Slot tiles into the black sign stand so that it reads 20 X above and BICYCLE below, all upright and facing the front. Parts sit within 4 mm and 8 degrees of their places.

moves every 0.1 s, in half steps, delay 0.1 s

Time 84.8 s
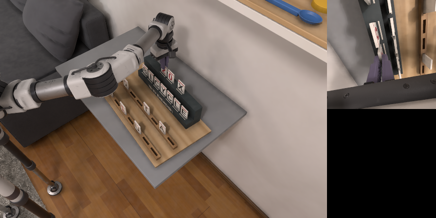C554 R502715456500600499418499443005e452652382

hold
hold
hold
R500488500
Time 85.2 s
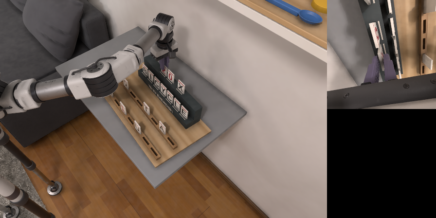C554 R502716456499600499418499443012e452652382

R500468500
R488446498
R469430493
R452426490500500500540
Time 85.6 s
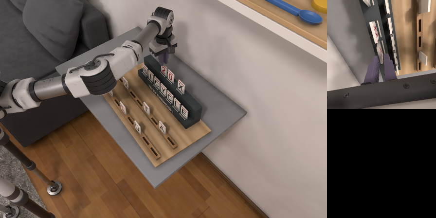C554 R500707456500600499418499443012e451649382

R440432488500500500540
R432438486499500502540
R427442485499500502540
R426444484500500500540e488478460
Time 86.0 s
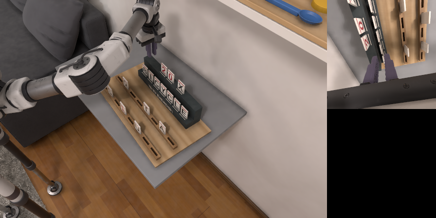C554 R486692453500600499418499443021e448639374

R426446484500500500526
R423450484e492490468
R421450483e495496471
R421452483
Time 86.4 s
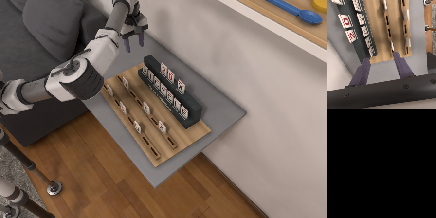C554 R470681450501600500418500443054e446634365

R421452483
R424456486
R433462488
R449472490
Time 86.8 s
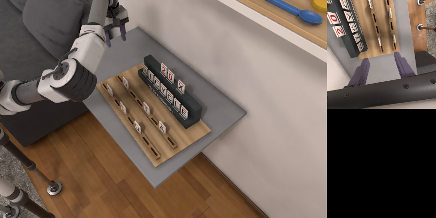C554 R453671447501600500418500443055e443629360

R468482495e500502497
R484492498e506512499
R496498499
hold
